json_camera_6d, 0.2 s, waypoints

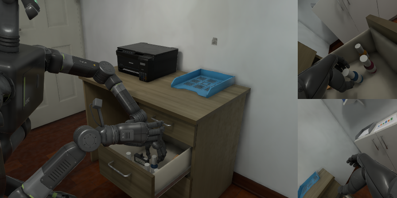R -3 82 861, 43 -13 89, 90 8 -42, 80, tips 15 -1 124, 21 94 126, 4 94 126, -13 94 122, -27 95 107. L 27 303 1274, 1 93 36, -83 -20 52, 40, tips 15 -19 124, 22 -74 125, 4 -74 125, -13 -75 122, -28 -77 109. Camera 884, 0 -92 -39
{"right": {"position": [-0.003, 0.082, 0.861], "rotation": [0.017, -0.987, -0.157, 0.904, 0.082, -0.419], "gripper": 0.080, "thumb": [0.015, -0.001, 0.124], "index": [0.021, 0.094, 0.126], "middle": [0.004, 0.094, 0.126], "ring": [-0.013, 0.094, 0.122], "little": [-0.027, 0.095, 0.107]}, "left": {"position": [0.027, 0.303, 1.274], "rotation": [-0.562, 0.304, -0.770, -0.827, -0.200, 0.525], "gripper": 0.040, "thumb": [0.015, -0.019, 0.124], "index": [0.022, -0.074, 0.125], "middle": [0.004, -0.074, 0.125], "ring": [-0.013, -0.075, 0.122], "little": [-0.028, -0.077, 0.109]}}

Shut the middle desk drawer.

{"right": {"position": [-0.003, 0.082, 0.861], "rotation": [0.017, -0.987, -0.157, 0.905, 0.082, -0.418], "gripper": 0.080, "thumb": [0.015, -0.001, 0.124], "index": [0.021, 0.095, 0.126], "middle": [0.004, 0.094, 0.125], "ring": [-0.013, 0.094, 0.122], "little": [-0.027, 0.095, 0.107]}, "left": {"position": [0.026, 0.278, 1.264], "rotation": [-0.561, 0.303, -0.770, -0.828, -0.199, 0.525], "gripper": 0.041, "thumb": [0.015, -0.019, 0.124], "index": [0.021, -0.075, 0.125], "middle": [0.004, -0.074, 0.125], "ring": [-0.013, -0.075, 0.122], "little": [-0.028, -0.077, 0.109]}}
